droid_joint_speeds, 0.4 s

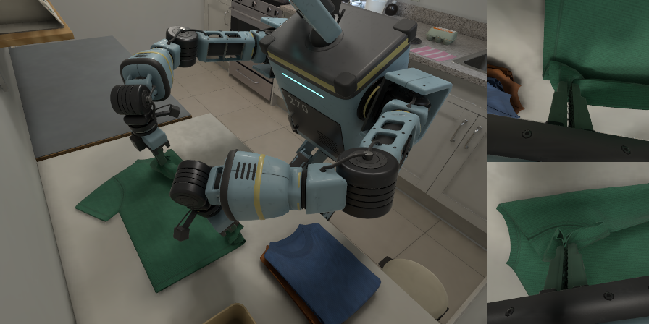R joints 127 14 -101 64 -72 95 -141, 579 -101 82, -23 -3 -97, -16 99 1, 3. L joints 125 26 -105 74 -64 97 -134, 520 173 46, -44 1 -90, -1 -100 -1, 4. Torso joints 365. Base. Camera 774 536 626, -47 -61 -65, -82 57 6

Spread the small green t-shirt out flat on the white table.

[-0.02, 0.00, 0.02, 0.03, 0.11, 0.16, 0.02, 0.96, -0.07, -0.04, 0.01, -0.11, 0.12, 0.15, -0.04, 0.96, 0.000, 0.000, 0.000, 0.000]
